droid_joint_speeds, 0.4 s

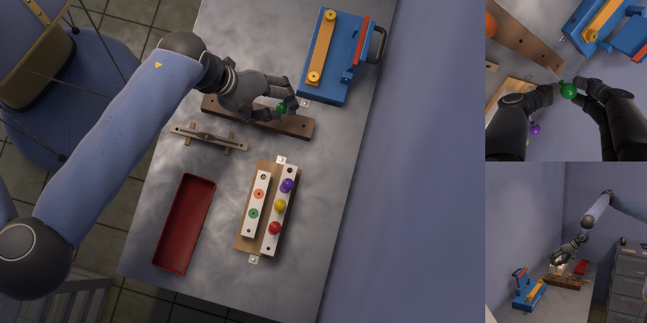R joints 108 10 -107 116 -61 -30 135, 724 203 944, 57 30 -76, 34 76 55, 16, tips 0 -19 176, 15 20 178, -15 19 178. Torso joints 609. Base. Camera 871 -126 2225, -11 14 -98, 81 59 -1

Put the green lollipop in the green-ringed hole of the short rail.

[0.10, 0.33, -0.01, 0.09, 0.04, 0.15, -0.11, 1.00, 0.000, 0.003, -0.002, 0.000, 0.000, 0.000, 0.000, 0.000, 0.000, 0.002, 0.000, 0.000, 0.000]
